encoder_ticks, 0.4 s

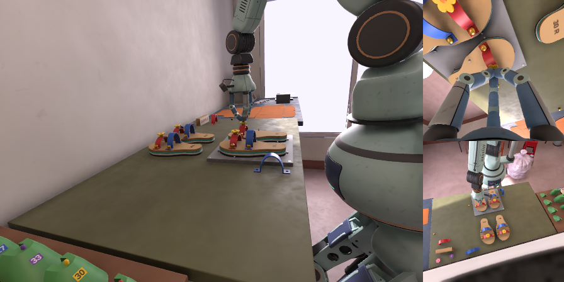R joints 31 17 125 9 31 23, 316 -197 99, 0 0 -100, 49 -87 0, 0, tips 0 -6 147, 7 5 146, -7 5 146. Torso joints 259. Base. Camera 161 571 254, 33 -90 -29, -94 -32 -8
2395,2238,3473,2148,2396,2310,0,0,-6,147,7,5,146,-7,5,146,259,0,0,2048

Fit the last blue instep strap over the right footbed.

2398,2213,3468,2141,2428,2316,25,0,-20,147,17,10,147,-18,11,147,260,0,0,2048
